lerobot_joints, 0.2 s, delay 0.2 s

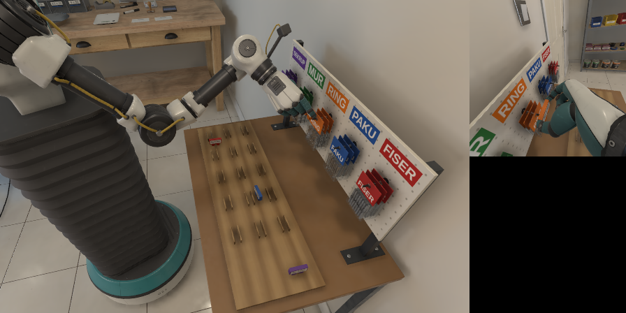R joints 32 14 85 -36 -87 113, 573 -464 312, 67 -23 -70, -33 -94 0, 29, tips 16 16 124, 16 75 125, 6 45 63, -10 42 56, -22 41 51. Torso joints 450. Base. Camera 89 -840 716, 38 59 -71, 84 -55 -1
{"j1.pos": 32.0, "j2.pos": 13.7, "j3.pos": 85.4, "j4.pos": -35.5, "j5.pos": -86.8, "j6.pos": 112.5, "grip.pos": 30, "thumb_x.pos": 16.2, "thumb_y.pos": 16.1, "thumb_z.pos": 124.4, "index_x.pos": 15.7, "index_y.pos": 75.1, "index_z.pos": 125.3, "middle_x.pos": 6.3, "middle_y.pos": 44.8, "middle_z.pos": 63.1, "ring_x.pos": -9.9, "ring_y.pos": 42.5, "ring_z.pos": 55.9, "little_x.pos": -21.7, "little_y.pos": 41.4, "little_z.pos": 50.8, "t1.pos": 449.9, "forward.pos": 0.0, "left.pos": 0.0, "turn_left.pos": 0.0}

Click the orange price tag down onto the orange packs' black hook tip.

{"j1.pos": 33.9, "j2.pos": 14.0, "j3.pos": 79.1, "j4.pos": -35.0, "j5.pos": -82.0, "j6.pos": 113.8, "grip.pos": 14, "thumb_x.pos": 18.0, "thumb_y.pos": 38.3, "thumb_z.pos": 120.2, "index_x.pos": 18.1, "index_y.pos": 53.2, "index_z.pos": 120.3, "middle_x.pos": 6.4, "middle_y.pos": 44.8, "middle_z.pos": 63.1, "ring_x.pos": -10.0, "ring_y.pos": 42.0, "ring_z.pos": 56.3, "little_x.pos": -21.4, "little_y.pos": 41.4, "little_z.pos": 50.8, "t1.pos": 449.8, "forward.pos": -0.1, "left.pos": 0.1, "turn_left.pos": 0.0}
